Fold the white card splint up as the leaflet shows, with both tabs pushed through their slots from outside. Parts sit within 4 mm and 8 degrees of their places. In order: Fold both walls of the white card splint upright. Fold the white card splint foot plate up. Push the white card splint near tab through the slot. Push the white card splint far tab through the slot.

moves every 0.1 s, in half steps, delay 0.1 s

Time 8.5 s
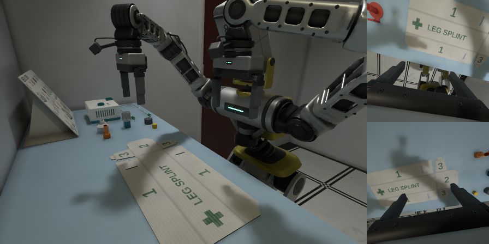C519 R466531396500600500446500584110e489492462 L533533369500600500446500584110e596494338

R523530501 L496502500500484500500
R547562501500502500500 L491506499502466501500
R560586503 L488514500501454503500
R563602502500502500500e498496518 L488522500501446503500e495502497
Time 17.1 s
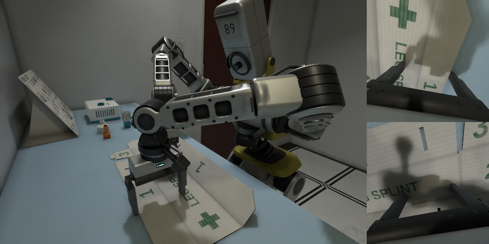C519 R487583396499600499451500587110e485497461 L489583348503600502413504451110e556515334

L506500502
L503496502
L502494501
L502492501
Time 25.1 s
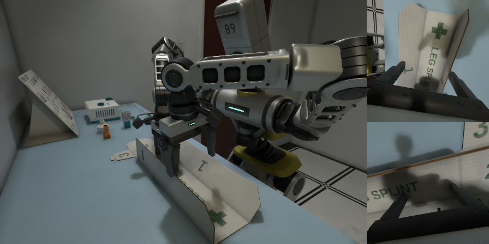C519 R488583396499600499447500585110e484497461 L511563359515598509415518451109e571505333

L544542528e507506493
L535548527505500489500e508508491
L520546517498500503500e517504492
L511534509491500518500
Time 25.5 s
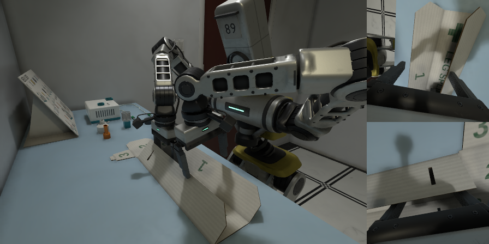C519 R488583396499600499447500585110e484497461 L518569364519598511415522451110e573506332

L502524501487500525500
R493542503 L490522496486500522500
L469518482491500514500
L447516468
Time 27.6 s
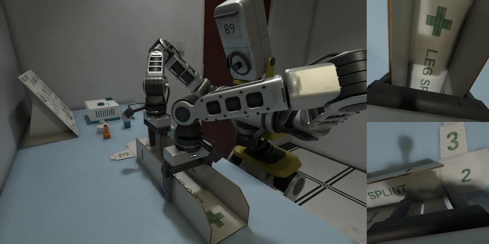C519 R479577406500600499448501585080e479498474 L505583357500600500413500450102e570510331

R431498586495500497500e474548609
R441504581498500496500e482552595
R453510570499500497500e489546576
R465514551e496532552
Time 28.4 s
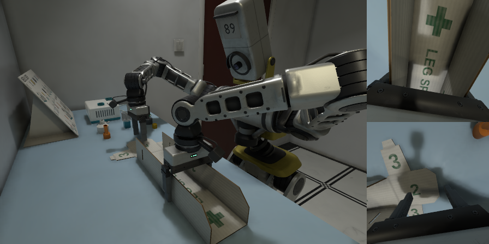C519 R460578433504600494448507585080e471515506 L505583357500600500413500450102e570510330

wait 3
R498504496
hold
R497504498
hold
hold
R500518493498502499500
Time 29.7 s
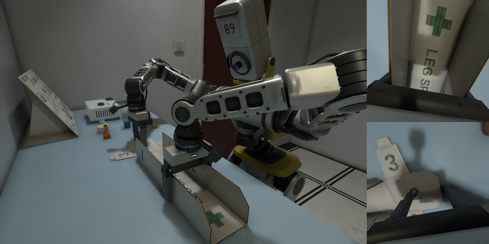C519 R460583431503600494449507586080e470516505 L505583357500600500413500450102e570510331

R510506480
R508502484
R504498490
R501492491
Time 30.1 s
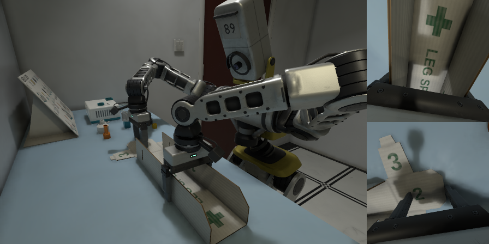C519 R461583430503600495449506586081e470516502 L505583357500600500413500450102e570510331

R501486491
R501478491
R503468488
R505456484e510478495
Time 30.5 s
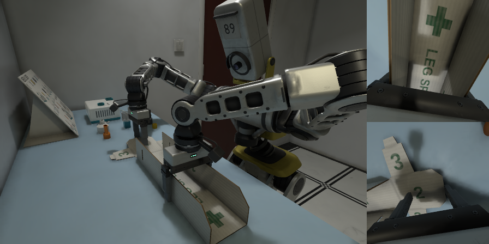C519 R462578429503600495449506586081e470515502 L505583357500600500413500450102e570510330

R509448478
R515440469
R521434459
R529436447
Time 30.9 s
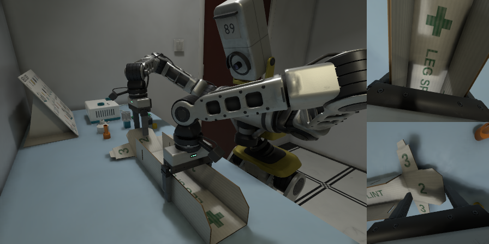C519 R464567426503600495449506586081e472510500 L505583357500600500413500450102e570510331

R534442439e515464450
R537454431e517466444
R538464429e514474440
R536476435e512480444
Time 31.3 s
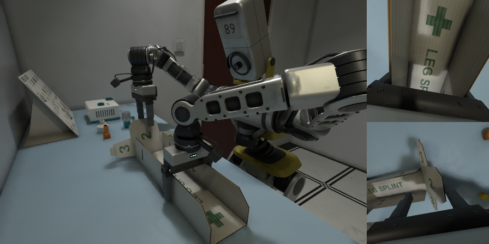C519 R471555413503600494449506586080e475503489 L505583357500600500413500450102e570510331

R532486442e511486450
R525494454e509492460
R515498469498500499500e506496475
R503488488495500497500e502498501
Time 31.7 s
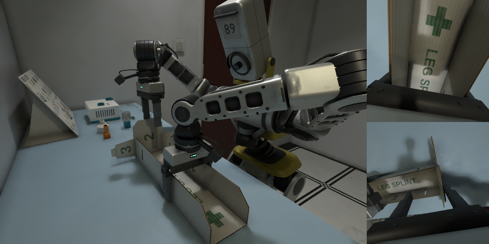C519 R478552402503600494449507586080e478499478 L505583357500600500413500450102e569510331

R494478506490500494500
R493472526485500490500
R495474537483500489500
R497484527488500492500
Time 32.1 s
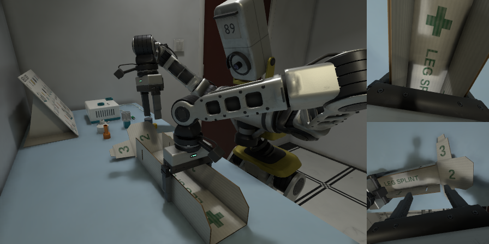C519 R478547406509599485449517584080e477500483 L505583357500600500413500450102e569510331

hold
hold
hold
R501512543489500491460
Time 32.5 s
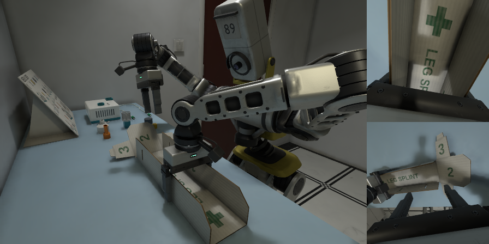C519 R478545408511598481450521584080e476501489 L505583357500600500413500450102e569510331

R506522587475500484460e492556632
R513536606465500480460e507582661
R525548599465500477481e522604656
R537564583462500474500e534626640
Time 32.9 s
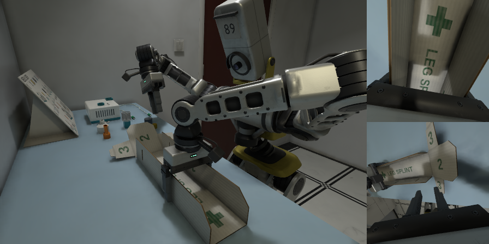C519 R481551426522590463454543577022e476512512 L505583357500600500413500450102e570510331

R551576561459500474500e550634619
R556586535463500476500
R554590513469500478500
R541576488481500485500
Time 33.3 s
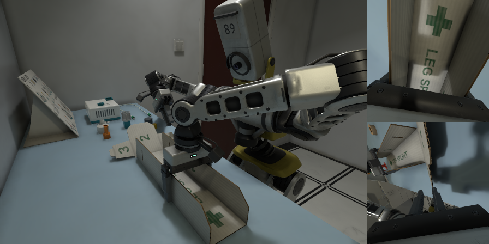C519 R492568438536570439464571560022e486540539 L505583357500600500413500450102e570510330

R528550471
R514526474
hold
hold
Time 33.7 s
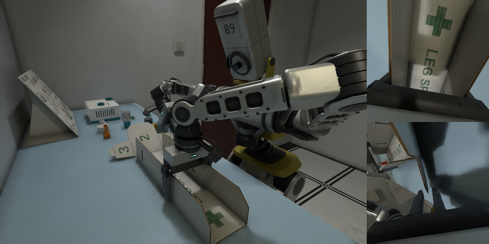C519 R498577434539565435467576556022e487545541 L505583357500600500413500450102e570510331

hold
hold
R498502499500500500478
hold
hold
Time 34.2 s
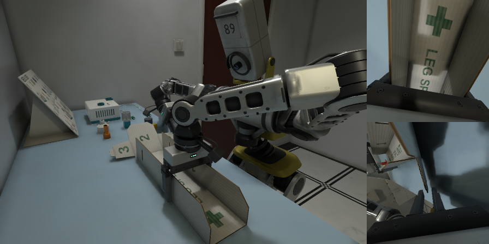C519 R498577434539565435467576556005e487545541 L505583357500600500413500450102e570510331

hold
R498500496502504497500
R498500496508510488500
R497498493512520477500
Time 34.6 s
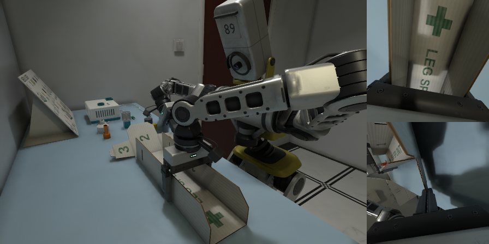C519 R498577434539565435470576558002e487545541 L505583357500600500413500450102e570510331

R498494492521534463500
R498492489528548452500
R497492486535556444500
R492492486536560440500
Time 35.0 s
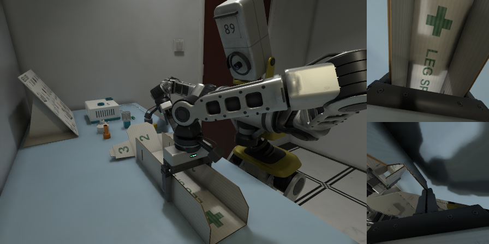C519 R498575432539565435511567573002e486544540 L505583357500600500413500450102e570510331

R491492485536562440500
R490494486537562438500
R488496485537562438500
R487498487536562440500
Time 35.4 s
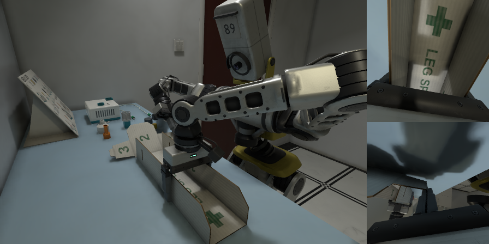C519 R497574430539565435568527568002e484541537 L505583357500600500413500450102e570510331

R486500489535558442500
R486502491532554447500
R488504492528546456500
R492502495520534468500
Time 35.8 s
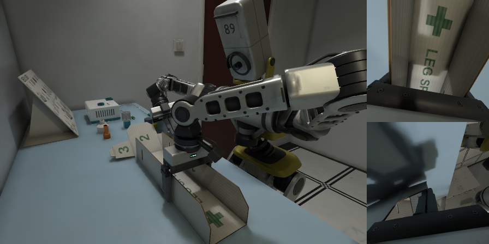C519 R494573428539565435592475530002e482539535 L505583357500600500413500450102e570510331

R495502497511518483500
hold
hold
R500500496500500500511
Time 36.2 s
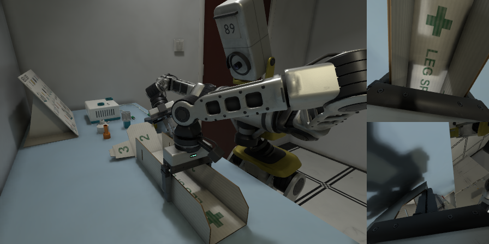C519 R494573428539565435592467522002e481538535 L505583357500600500413500450102e570510331

R503498495501502498500
R510492492508512488500
R514486492516524475500
R525488502522538462500
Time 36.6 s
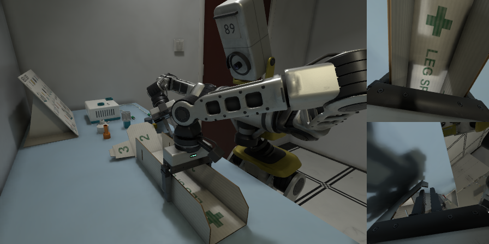C519 R495572427539565435591461514013e481538534 L505583357500600500413500450102e570510331

R533496511527546453500
R528508523528548452500
R518518528526544455500
R503528528518530469500
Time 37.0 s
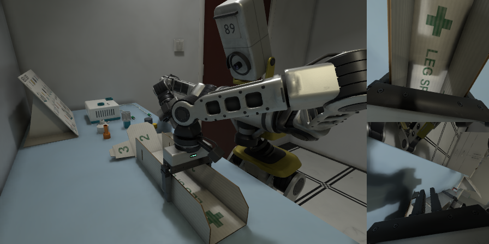C519 R502572431539565435571434476013e484539537 L505583357500600500413500450102e569510331

R491532522509512486500
R479526510498494506500
R471520501490480520500
R474512493489478521500
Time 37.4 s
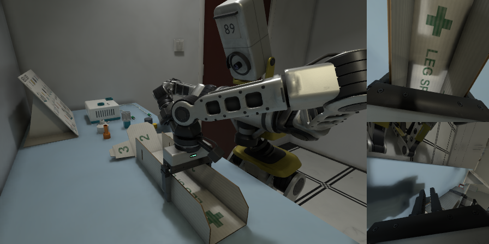C519 R499577435539565435566431471013e488546542 L505583357500600500413500450102e570510331

R479504489491482518500
R483500489496494507500
R485500490503506495500
R486500489512518481500
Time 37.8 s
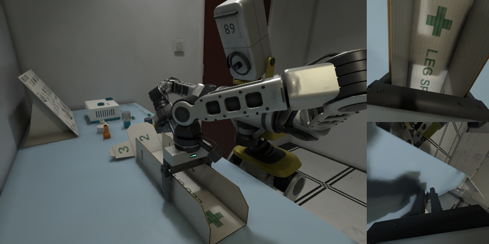C519 R496578433539565435574436480013e486544540 L505583357500600500413500450102e570510331

R487498487517530470500
R489498488522540462500
R489496488526542459500
R491498492517528473500
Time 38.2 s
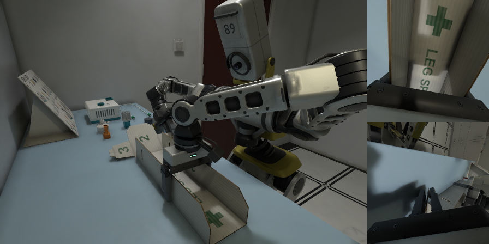C519 R493577431539566435546425452013e484541537 L505583357500600500413500450102e569510331

R494500494506510490500
R497502498
hold
R498502499500500500493
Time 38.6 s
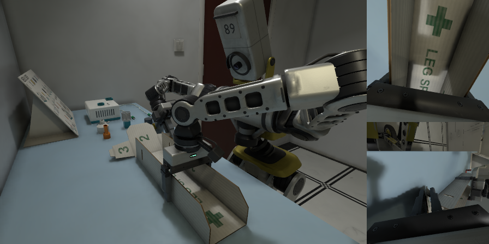C519 R493577430539566435540425448013e483541537 L505583357500600500413500450102e569510331

hold
hold
hold
hold
R499500497500500500497
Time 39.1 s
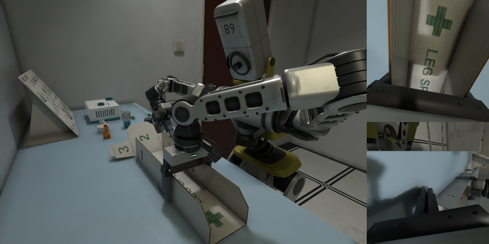C519 R493577431539565435540425448005e483541537 L505583357500600500413500450102e570510331

hold
hold
R498502499500500500508
hold
hold
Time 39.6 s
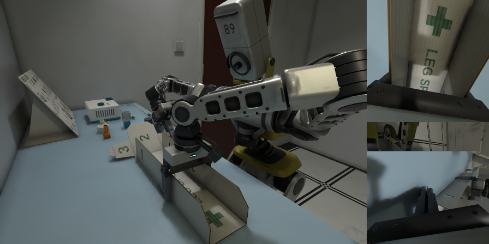C519 R493577431539566435540425448004e483541537 L505583357500600500413500450102e569510331

hold
hold
R499494502500500500518
R497484508
R492474516
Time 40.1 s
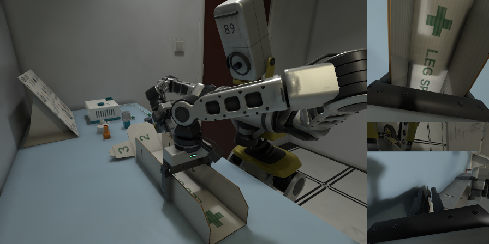C519 R493577431539566435541425448023e484541537 L505583357500600500413500450102e569510331

R489468521
R490476515501500498500
R493486507
R494494501
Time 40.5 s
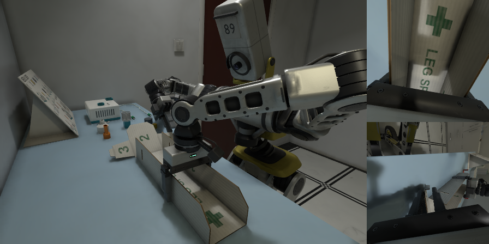C519 R491571435539565435540425448023e487543540 L505583357500600500413500450102e569510331

hold
hold
hold
R495502504499486513532
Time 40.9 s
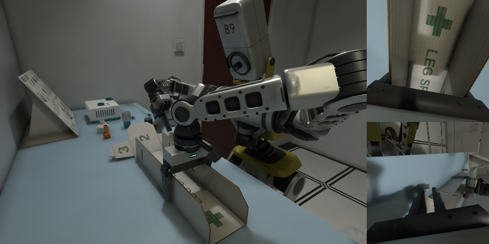C519 R491570435539565435540425448023e487543540 L505583357500600500413500450102e569510331

R491502511498472529500
R486500515497462538500
R482500517498456544500
R483500515496454547500
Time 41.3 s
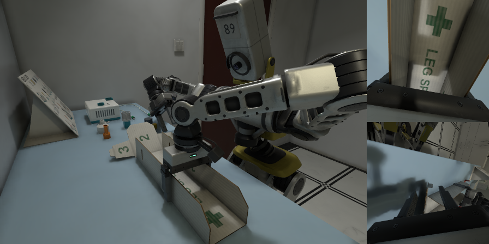C519 R489569438537573442567436462055e486542539 L505583357500600500413500450102e569510331

R481502514496452547500
R478504512498450544500
R472506506500448540500
R463508498500446538500e482470477
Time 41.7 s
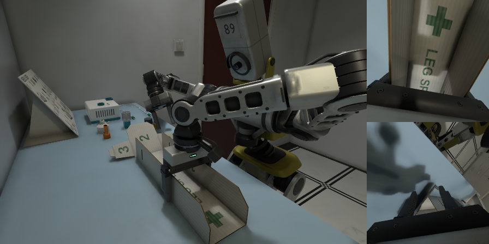C519 R485570442529583453593464494055e484539537 L505583357500600500413500450102e569510331

R457510494499448535500
R459510490501458529500
R468510487502468523500
R486508474508480517500
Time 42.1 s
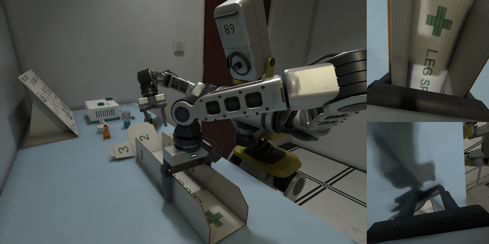C519 R477571440523590462595487528055e480533531 L505583357500600500413500450102e570510331

R503506462516494515500
R513504456529508514500
R520500458536522514500
R526498455538538515500e488414395
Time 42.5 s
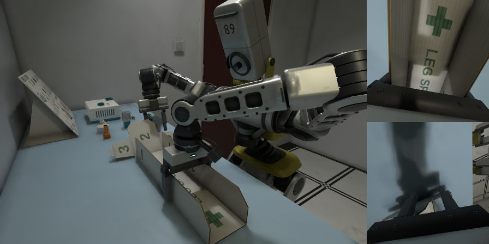C519 R478572433513597478596493528055e474524519 L505583357500600500413500450102e570510331

R530498453535550513500e503414391
R531496451525556509500e511430400
R528496452516558505500e515448417
R523498456506554502500
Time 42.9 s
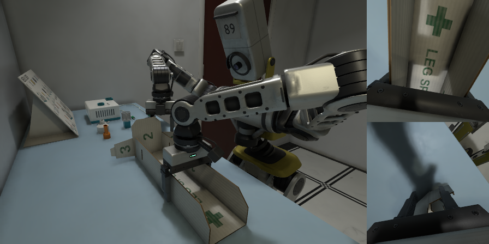C519 R485571423500600498599499489054e474507496 L505583357500600500413500450102e569510331

R515500462502548501500
R501500472500532500500
R490502479498516499500
R485502483
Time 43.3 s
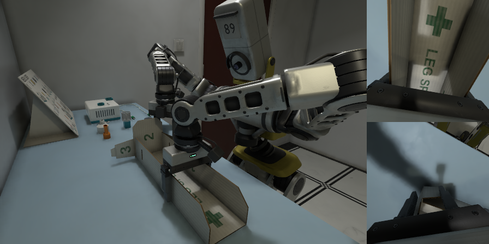C519 R487571416499600500592501461054e476501486 L505583357500600500413500450102e569510331

R484502488
R483502489
R482502491
R485502490
